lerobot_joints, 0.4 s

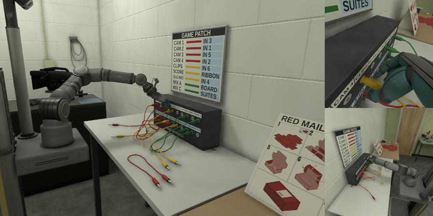R joints -54 59 -80 88 43 40 78, 634 -40 166, 58 14 -80, 9 -99 -11, 17, tips 13 18 104, 13 60 105, 5 36 61. Torso joints 534. Base. Camera -21 -1065 459, 50 83 -24, 86 -51 1
{"j1.pos": -54.0, "j2.pos": 59.3, "j3.pos": -80.2, "j4.pos": 88.2, "j5.pos": 43.5, "j6.pos": 39.5, "j7.pos": 78.0, "grip.pos": 22, "thumb_x.pos": 12.7, "thumb_y.pos": 18.2, "thumb_z.pos": 104.1, "index_x.pos": 12.9, "index_y.pos": 60.3, "index_z.pos": 105.4, "middle_x.pos": 5.3, "middle_y.pos": 36.0, "middle_z.pos": 61.3, "t1.pos": 534.3, "forward.pos": 0.0, "left.pos": 0.0, "turn_left.pos": 0.0}

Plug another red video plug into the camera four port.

{"j1.pos": -58.0, "j2.pos": 33.8, "j3.pos": -71.0, "j4.pos": 102.9, "j5.pos": 44.8, "j6.pos": 25.4, "j7.pos": 43.3, "grip.pos": 21, "thumb_x.pos": 12.3, "thumb_y.pos": 18.6, "thumb_z.pos": 104.1, "index_x.pos": 12.9, "index_y.pos": 59.8, "index_z.pos": 105.4, "middle_x.pos": 5.3, "middle_y.pos": 36.3, "middle_z.pos": 61.9, "t1.pos": 534.1, "forward.pos": 0.0, "left.pos": 0.0, "turn_left.pos": 0.0}
